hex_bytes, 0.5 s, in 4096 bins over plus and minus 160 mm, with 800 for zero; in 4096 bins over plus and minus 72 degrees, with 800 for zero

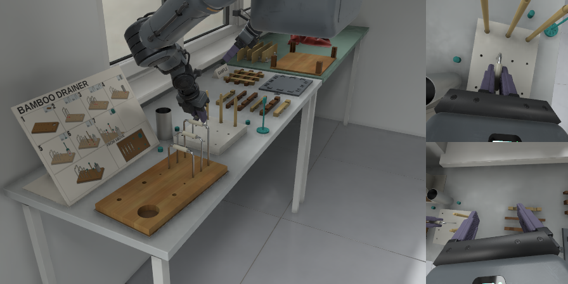R 64 448 1582, -62 77 18, 28 0 96, 84. L -45 596 1320, 25 87 43, 86 0 -50, 16. Base. Camera 1483, 0 46 89, 100 0 0

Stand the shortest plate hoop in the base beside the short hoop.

8008008008008008001B474A7B23FC8817FC712FFF800800800
